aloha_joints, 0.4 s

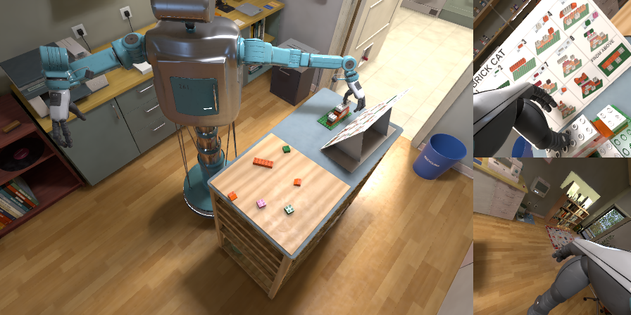R joints 78 55 -36 109 67 -105 38, 476 -321 441, 0 0 -100, 100 0 0, 96, tips 15 -12 123, 21 106 124, 4 106 125. L joints -50 31 88 63 78 -64 -45, -78 759 115, -2 -1 -100, -70 -72 2, 55, tips 14 -10 124, 24 -80 126, 6 -80 125. Torso joints 431. Base. Camera 1047 257 1099, -60 -5 -80, -8 100 -1
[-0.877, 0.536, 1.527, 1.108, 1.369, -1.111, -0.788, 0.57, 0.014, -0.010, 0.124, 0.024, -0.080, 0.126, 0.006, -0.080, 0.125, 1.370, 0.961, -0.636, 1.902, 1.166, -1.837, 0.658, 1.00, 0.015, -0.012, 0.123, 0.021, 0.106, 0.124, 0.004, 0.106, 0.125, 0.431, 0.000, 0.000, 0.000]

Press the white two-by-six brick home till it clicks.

[-0.878, 0.509, 1.542, 1.139, 1.379, -1.110, -0.790, 0.49, 0.016, -0.018, 0.125, 0.024, -0.080, 0.126, 0.006, -0.080, 0.125, 1.374, 0.959, -0.636, 1.901, 1.166, -1.840, 0.659, 1.00, 0.015, -0.012, 0.123, 0.021, 0.106, 0.124, 0.004, 0.106, 0.125, 0.431, 0.000, 0.000, 0.000]
